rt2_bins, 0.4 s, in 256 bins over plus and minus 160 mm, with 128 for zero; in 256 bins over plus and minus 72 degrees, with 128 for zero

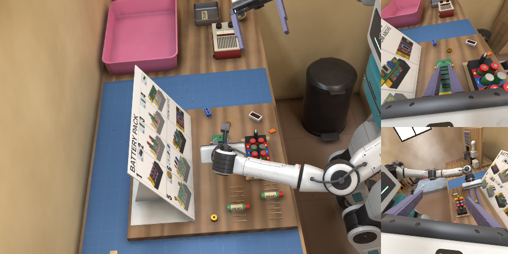R 456 -106 363, -12 90 -41, 91 -7 -42, 128. L 601 47 70, 1 -77 -64, -100 -2 0, 23. Base. Camera 606 1026 1266, 6 -66 -75, -100 1 -9

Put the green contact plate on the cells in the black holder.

0 128 128 128 128 128 128 0 128 128 127 128 128 127 210 128 128 128
